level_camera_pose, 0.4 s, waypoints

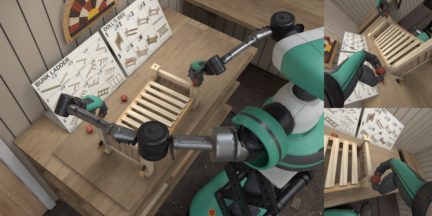R 150 1108 933, 0 100 -1, -43 0 90, 27, tips 15 23 124, 24 65 125, 6 64 125, -10 43 56, -22 42 50. L -255 1045 689, 0 100 0, -56 0 -83, 26, tips 15 -24 124, 23 -65 125, 5 -64 125, -10 -43 56, -22 -42 51. Base. Camera 1320, 0 82 58, 100 0 0
R538777483500600499457500590027t500500500i500500500m500500500r500500500l500500500 L436761422500600500444500417026t500500500i500500500m500500500r500500500l500500500 B500500500

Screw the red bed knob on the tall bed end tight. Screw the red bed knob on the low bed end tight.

R537777483500600499408500539033t499496500i500505500m500506500r500500501l501499501 L436761422500600500513500401033t500505500i499495500m500494500r500501500l501501501
